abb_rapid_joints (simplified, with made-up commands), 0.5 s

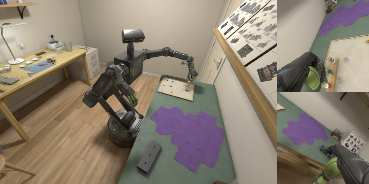R joints -24 68 82 128 93 -111 18, 256 -440 251, 0 0 -100, 100 0 0, 96, tips 15 -12 123, 21 106 124, 4 106 125, -13 107 122, -28 104 102. L joints 89 59 -88 76 107 -58 -31, 573 329 101, 0 0 -100, -73 69 0, 1, tips 17 -35 106, 19 -56 108, 7 -45 65, -10 -42 57, -22 -42 52. Torso joints 356. Base. Camera 588 -1036 835, -32 73 -60, 89 45 6
T_ROB_R: MoveAbsJ [-24.4,68.2,81.7,128.5,93.4,-110.8,18.2], v10, fine, tool0;
T_ROB_R: g_MoveTo 96.0;
T_ROB_R: Set_thumb [14.9,-12.0,123.1];
T_ROB_R: Set_index [21.1,105.7,124.2];
T_ROB_R: Set_middle [3.9,106.3,125.3];
T_ROB_R: Set_ring [-12.5,106.7,121.6];
T_ROB_R: Set_little [-28.2,104.4,102.2];
T_ROB_L: MoveAbsJ [88.7,58.9,-87.6,76.3,107.2,-58.3,-31.1], v10, fine, tool0;
T_ROB_L: g_MoveTo 1.0;
T_ROB_L: Set_thumb [17.4,-34.6,106.2];
T_ROB_L: Set_index [18.6,-56.4,107.6];
T_ROB_L: Set_middle [6.6,-44.8,64.8];
T_ROB_L: Set_ring [-10.5,-42.5,57.1];
T_ROB_L: Set_little [-21.9,-41.5,52.3];
Set_torso [356.3];
Set_base [0.0,0.0,0.0];

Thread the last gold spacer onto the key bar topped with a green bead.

T_ROB_L: MoveAbsJ [88.5,58.9,-87.6,76.4,107.0,-57.9,-31.3], v10, fine, tool0;
T_ROB_L: g_MoveTo 0.6;
T_ROB_L: Set_thumb [18.3,-36.5,105.1];
T_ROB_L: Set_index [18.6,-54.4,106.6];
T_ROB_L: Set_middle [6.6,-43.9,67.9];
T_ROB_L: Set_ring [-10.5,-41.5,59.1];
T_ROB_L: Set_little [-20.8,-40.3,54.5];
Set_base [-0.2,0.1,0.0];
